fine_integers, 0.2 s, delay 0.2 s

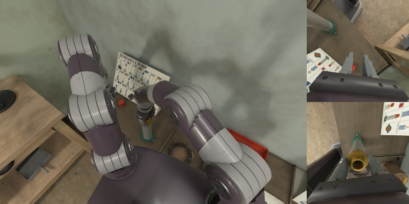R 308 209 253, 0 0 -100, 100 -8 0, 58. L 307 437 247, -14 -7 -99, -42 91 -1, 29. Base. Head 24 56. Camera 7 33 936, 51 23 -83, 41 -91 0
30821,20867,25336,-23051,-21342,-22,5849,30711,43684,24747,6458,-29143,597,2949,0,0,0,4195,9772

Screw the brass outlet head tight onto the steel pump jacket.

30820,20761,25344,-25359,-18567,-92,7202,30703,43674,24754,6460,-29147,576,2949,9,6,1,4192,9773
